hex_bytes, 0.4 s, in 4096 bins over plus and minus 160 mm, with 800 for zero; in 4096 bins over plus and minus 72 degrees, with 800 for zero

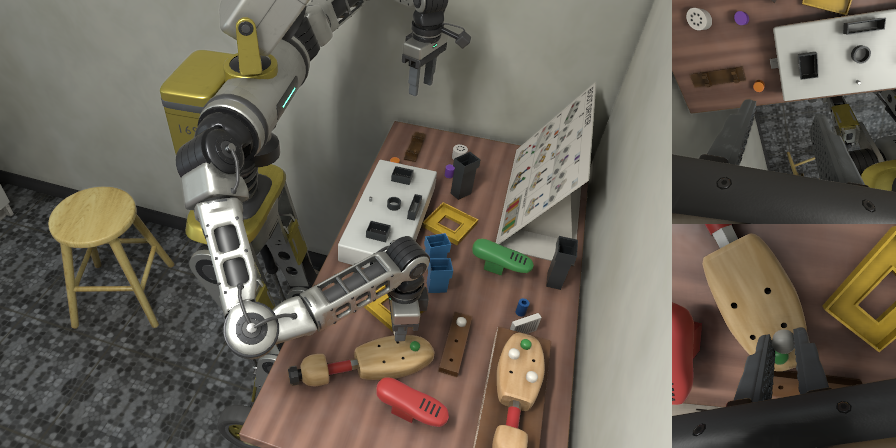R 119 951 670, 1 100 0, -3 0 100, 19. L 195 723 1201, 0 100 0, -65 0 -76, 50. Base. Camera 1037, 0 70 71, 100 1 0

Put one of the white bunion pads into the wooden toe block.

8027FB8D77E47FF802FFF8008008008008008008AC800800800
